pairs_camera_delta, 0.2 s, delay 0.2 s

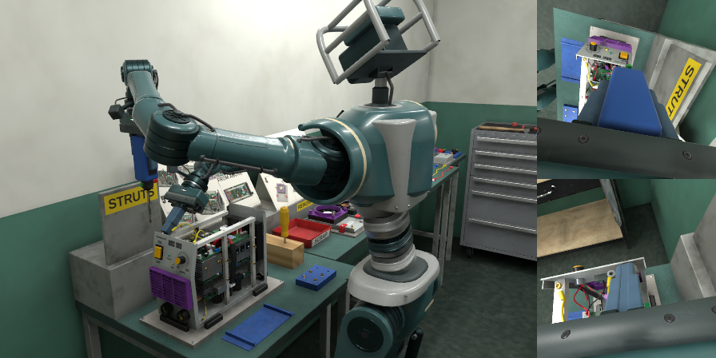R -260 128 1177, -44 79 -43, -81 -14 57, 0. L -293 -38 1098, 2 96 26, -81 -14 57, 43. Base. Camera 1480, -2 -97 -26

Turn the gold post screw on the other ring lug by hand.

R: position x=-8 y=-1 z=+5 rotation rx=+0.0 ry=+0.0 rz=+0.1 grip=+1 | L: position x=+0 y=-1 z=+0 grip=-10 | base forward=+0 left=+0 turn_left=+0.0
